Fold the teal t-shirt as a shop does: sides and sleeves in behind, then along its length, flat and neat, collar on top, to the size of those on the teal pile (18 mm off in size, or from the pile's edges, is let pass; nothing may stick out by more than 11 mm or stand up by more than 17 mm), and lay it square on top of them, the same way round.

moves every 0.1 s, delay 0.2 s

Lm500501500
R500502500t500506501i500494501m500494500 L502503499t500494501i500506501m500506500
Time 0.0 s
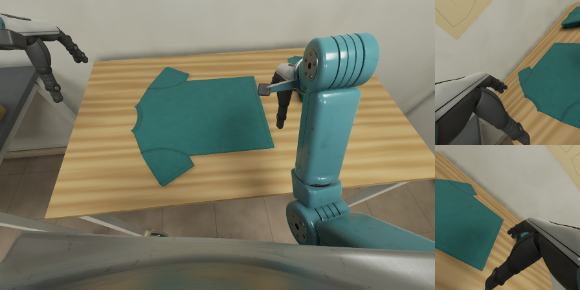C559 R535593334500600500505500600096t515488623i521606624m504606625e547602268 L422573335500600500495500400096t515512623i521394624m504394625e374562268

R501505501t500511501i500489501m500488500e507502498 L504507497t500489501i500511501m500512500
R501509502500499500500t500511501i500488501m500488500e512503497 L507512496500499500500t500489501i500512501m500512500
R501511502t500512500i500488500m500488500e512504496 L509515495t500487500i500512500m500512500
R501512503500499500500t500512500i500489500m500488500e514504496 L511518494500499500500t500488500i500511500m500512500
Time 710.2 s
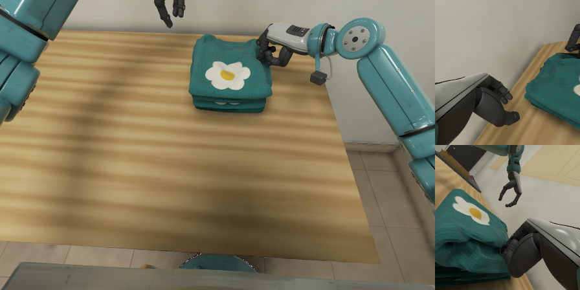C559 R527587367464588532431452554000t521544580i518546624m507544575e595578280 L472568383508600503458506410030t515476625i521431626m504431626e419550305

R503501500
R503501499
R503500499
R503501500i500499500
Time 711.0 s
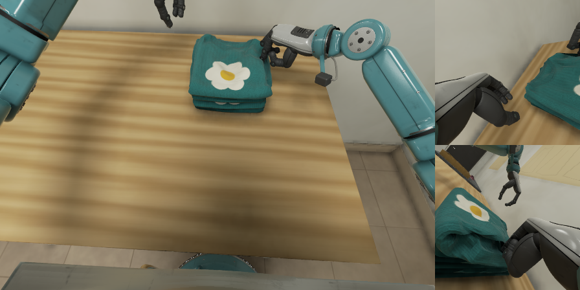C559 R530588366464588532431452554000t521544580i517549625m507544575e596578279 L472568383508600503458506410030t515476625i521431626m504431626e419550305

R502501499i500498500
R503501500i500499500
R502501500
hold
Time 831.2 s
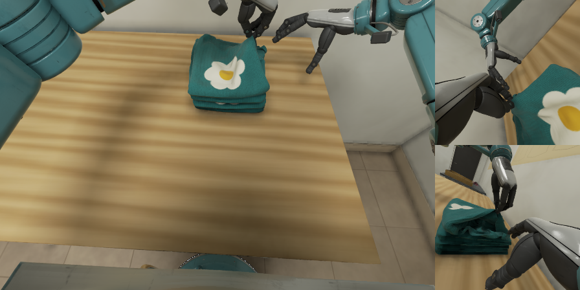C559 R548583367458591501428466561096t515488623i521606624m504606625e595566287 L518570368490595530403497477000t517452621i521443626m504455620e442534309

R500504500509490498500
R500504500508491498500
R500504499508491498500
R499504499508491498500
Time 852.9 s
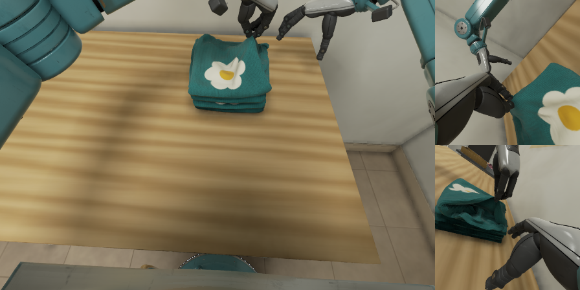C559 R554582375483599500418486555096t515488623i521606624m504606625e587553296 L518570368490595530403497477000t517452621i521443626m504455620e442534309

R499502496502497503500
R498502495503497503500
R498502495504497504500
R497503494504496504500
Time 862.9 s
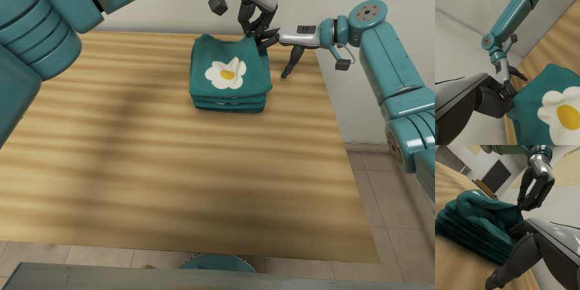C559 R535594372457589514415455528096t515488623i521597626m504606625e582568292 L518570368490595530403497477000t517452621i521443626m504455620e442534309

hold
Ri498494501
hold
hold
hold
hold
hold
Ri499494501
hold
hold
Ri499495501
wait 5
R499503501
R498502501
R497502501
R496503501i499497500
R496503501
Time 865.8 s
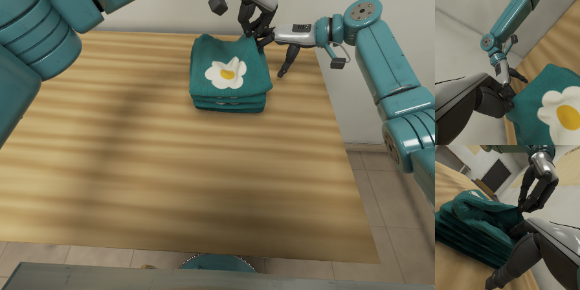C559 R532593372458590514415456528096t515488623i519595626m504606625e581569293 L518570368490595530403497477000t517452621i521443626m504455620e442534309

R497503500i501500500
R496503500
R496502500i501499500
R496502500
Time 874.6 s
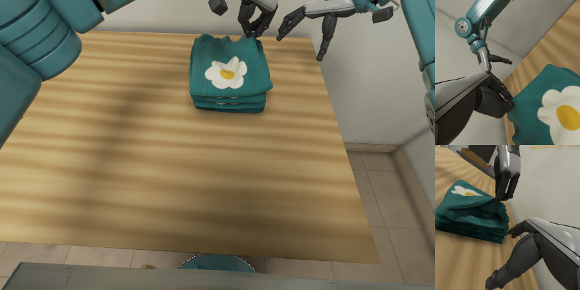C559 R553582374482598500418485555096t515488623i521606624m504606625e587555295 L518570368490595530403497477000t517452621i521443626m504455620e442534309

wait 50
R502501499501500500500 L501500500
R504501498 L503501500
R505501497502501501500 L504501500
R506501497502501502500 L505502500
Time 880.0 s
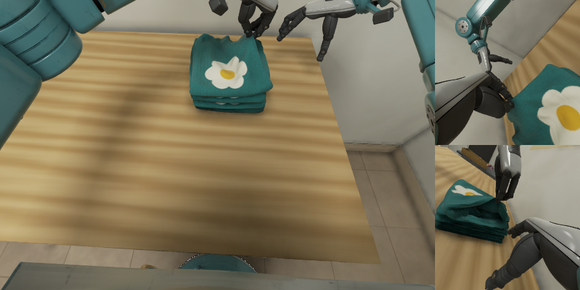C559 R554582374482598500418485555096t515488623i521606624m504606625e588555295 L518570368490595530403497477000t517452621i521443626m504455620e442534309

R508502496502501503500 L505502499
R509502495503501503500 L506503499
R510502495503502502500 L506503499
R510502495503502503500 L507504499
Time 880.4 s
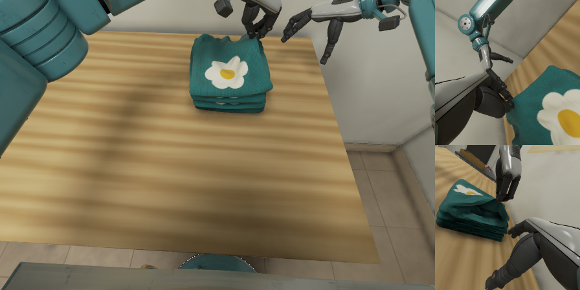C559 R557583373479598504419481555096t515488623i521606624m504606625e591558292 L520571368490595530403497477000t517452621i521443626m504455620e444535309

R510503495503501503500 L507504500
R510503495503501503500 L507505500
R510502495503501503500 L507505499
R509502494503501502500 L506505498e503499499
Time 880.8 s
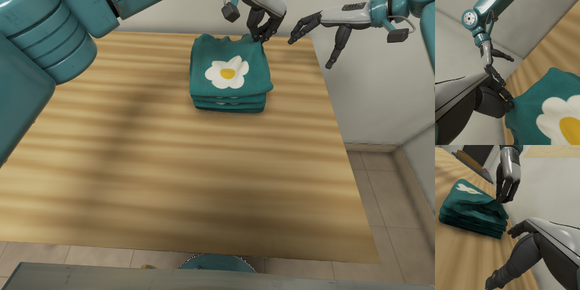C559 R561584371476597509421475556096t515488623i521606624m504606625e596563288 L523573368490595530403497477000t517452621i521443626m504455620e447535308

R509501495503501502500 L506506499
R507502496502501502500 L506506499
R506502497502501502500 L506508498
R505501498 L506508498
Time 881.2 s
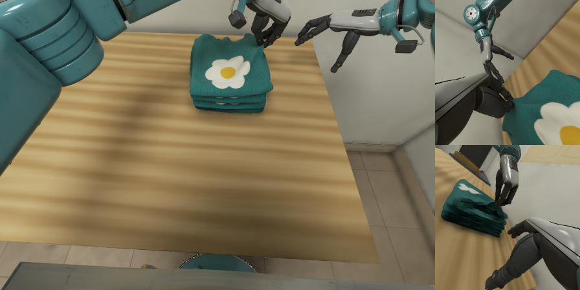C559 R565585369472595514423470556096t515488623i521606624m504606625e600566284 L526575367490595530403497477000t517452621i521443626m504455620e449536308

L505507499
L504507499
L503508499
L503507499
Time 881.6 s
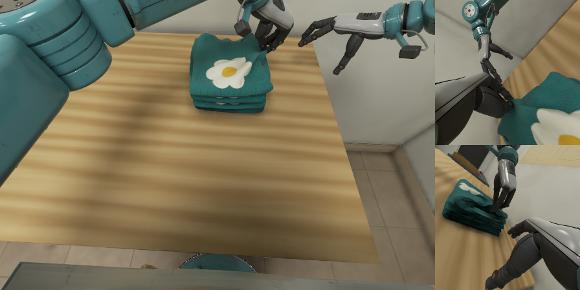C559 R566585368471595515424468556096t515488623i521606624m504606625e602567282 L528579367490595530403497477000t517452621i521443626m504455620e451537308

L503506499
L502506499
L502506500
L502505500e499498499
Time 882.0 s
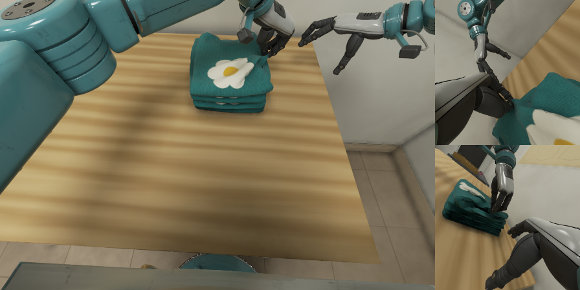C559 R566585368471595515424468557096t515488623i521606624m504606625e602567282 L529581366490595530403497477000t517452621i521443626m504455620e452539308

L501504499e498496500
L500503500e498496500
Re503498499
hold
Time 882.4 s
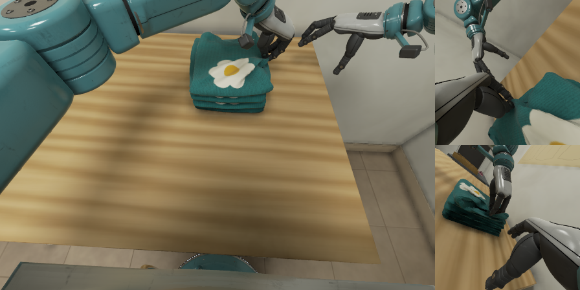C559 R566585368471595515424468557096t515488623i521606624m504606625e602567282 L530584366490595530403497477000t517452621i521443626m504455620e452538308

hold
hold
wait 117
L498500500
L497500500
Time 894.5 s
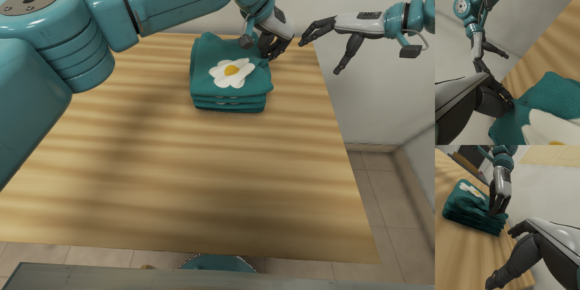C559 R566585368471595515424468557096t515488623i521606624m504606625e602567281 L530584366490595530403497477000t517452621i521443626m504455620e452538308

L496500500
L496500501
L496500501
L497500501t504472483
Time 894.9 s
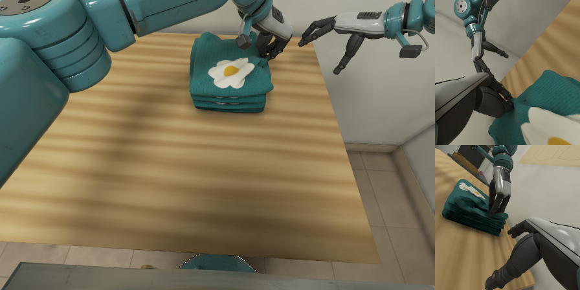C559 R566585368471595515424468557096t515488623i521606624m504606625e602567281 L528584366490595530403497477000t517452621i521443626m504455620e451538308

Lt502480489i498522490m500499501
L501499500t500497499i499510497m500493504
L502499500t498514503i499497500m500487505
L503499501t497512503i497500500m500489504
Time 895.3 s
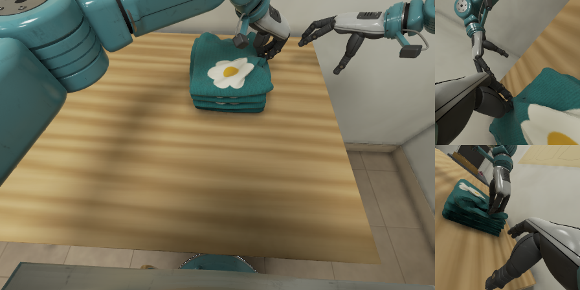C559 R566585368471595515424468557096t515488623i521606624m504606625e602567281 L527584366490595530403497477000t518452621i523443626m504454620e450538308

L502499501t498518502i499495499m500488502
L501499500t499508501i500498500m500496501
L501497500t500506500i500495500m500494500
L500496500
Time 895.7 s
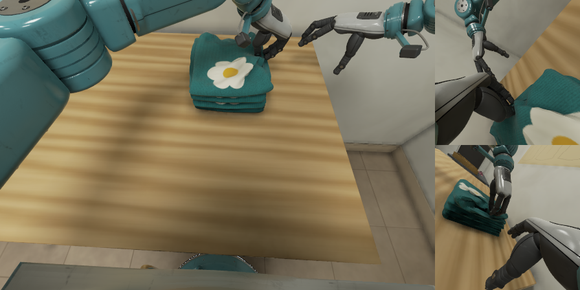C559 R566585368471595515424468557096t515488623i521606624m504606625e602567281 L528583367490595530403497477008t515464624i521442626m504442625e451538308

L500495500m500497500
L500494500
L500491500
L500489500
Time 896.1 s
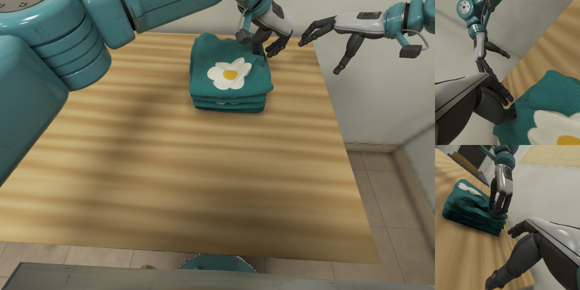C559 R566585368471595515424468557096t515488623i521606624m504606625e602567281 L528581366490595530403497477018t515470624i521437626m504436625e451537308

L500487500
L500488500
L500492500
hold
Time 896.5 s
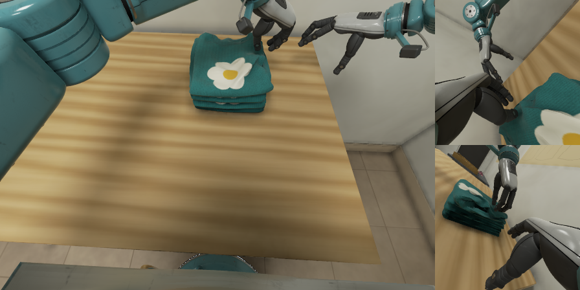C559 R566585368471595515424468557096t515488623i521606624m504606625e602567281 L528576367490595530403497477019t515470624i521437626m504436625e451535308

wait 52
Rt505502501i501502499m500501500
Rt534524502i502510495m500508499
Rt557555489i503525486m500525494
Rt554582469i504532478m500538484
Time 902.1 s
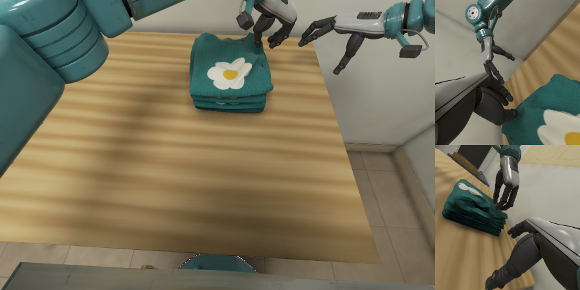C559 R566585368471595515424468557096t516488623i521606624m504606625e602567281 L528575367490595530403497477019t515470624i521437626m504436625e452534308

Rt518591453i504527478m500536480
Rt489569460i503515485m500518488
Rt479539476m500509492
Rt489512493i499500500m500502498
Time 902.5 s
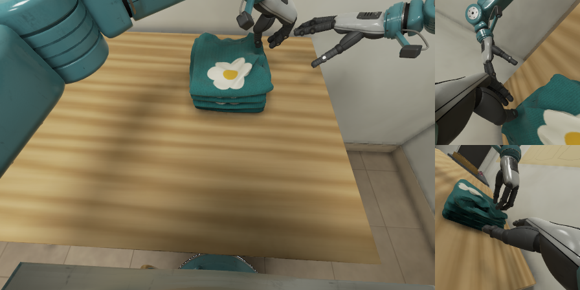C559 R566585368471595515424468557060t580564598i525636606m504642612e602567281 L528575367490595530403497477019t515470624i521437626m504436625e452534308

Rt494495506i494481515m500482512
Rt492479513i490449527m499433518
Rt481465512i492422521m501401488
Rt470456502i497429507m502416460
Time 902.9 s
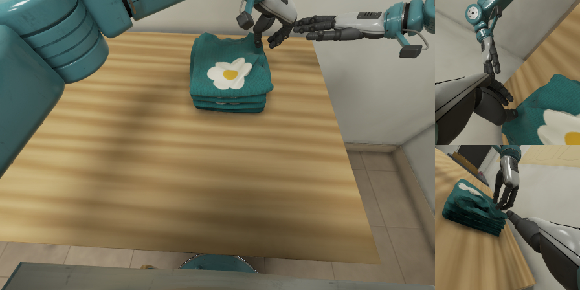C559 R566585368471595515424468557026t561600577i524635606m504647608e602567281 L528575367490595530403497477019t515470624i521437626m504436625e452534308

Rt471462494m502457455
Rt479474493
Rt490488496
Ri500498500m501499494
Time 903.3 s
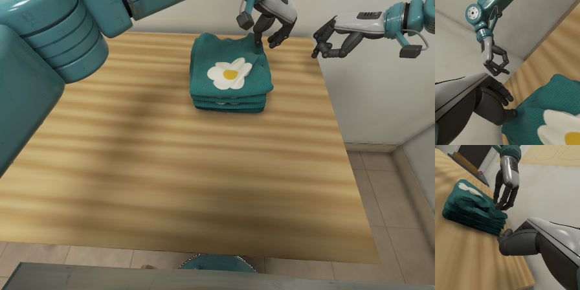C559 R566585368471595515424468557000t533558586i517554626m505546586e602567281 L528575367490595530403497477019t515470624i521437626m504436625e452534308

Rt498498498i500498500 Lt505498501i501495501m500499500
Rt498498499 Lt527488498i502474501m500487504
Rm500500499 Lt546469485i504448492m499455503
Lt546452469i504434477m500427489
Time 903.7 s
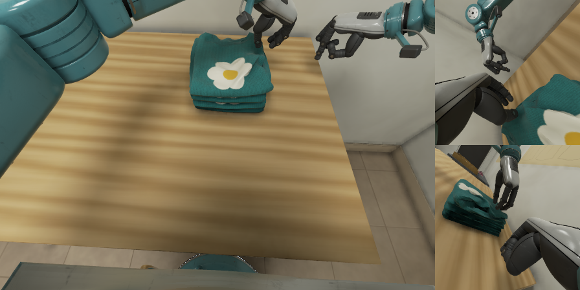C559 R566585368471595515424468557000t523546581i517549625m506544575e602567281 L528575367490595530403497477019t516470624i521436626m504436625e452534308

Lt524443457i504448475m500432480
Lt498451460i502473482m501453474
Lt491472476i501490492
Lt493491493i499501501m501494494
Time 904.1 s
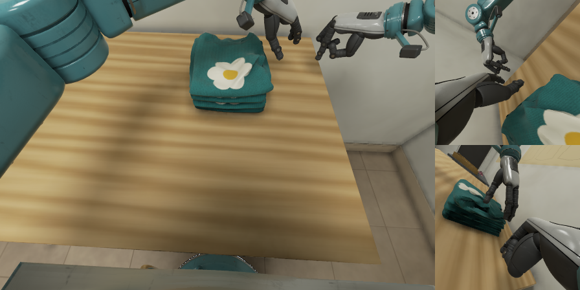C559 R566585368471595515424468557000t521544581i517548624m506543574e602567281 L528575367490595530403497477042t569426598i526370610m504369621e452534308

Lt498507505i494519515m500520513
Lt493521513i490552526m499568519
Lt482534512i492579520m501599488
Lt470543502i497572508m502583460
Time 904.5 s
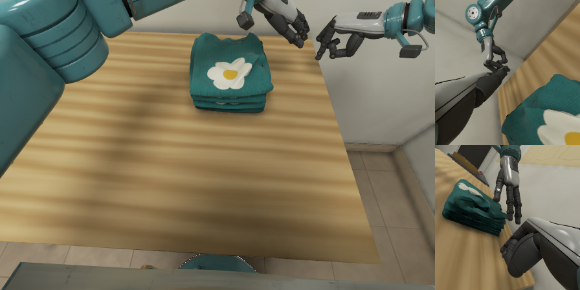C559 R566585368471595515424468557000t521544581i517548624m506543574e602567281 L528575367490595530403497477026t561400577i525366607m504353608e452534308

Lt469538493i500544498m504543455
Lt479526495
Lt490511498i500502500
Lt497503498i500503499m500501494
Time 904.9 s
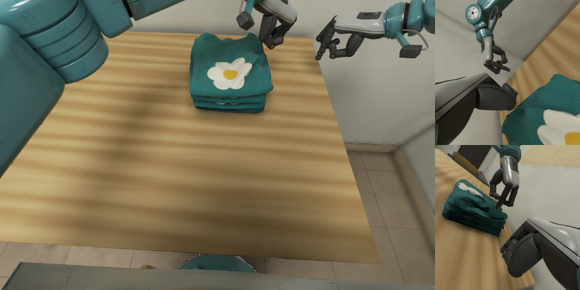C559 R566585368471595515424468557000t521544581i517548624m506543574e602567281 L528575367490595530403497477000t533442585i517446626m506454586e452534308

R498499499 L498500500500500499500t498502499i501503499
R495496497500501500500 L495499500499498497500i500503499
R492494495 L492498501499496495500t499501499m500500499
R490492494500501500500 L490497501498496494500t499500498
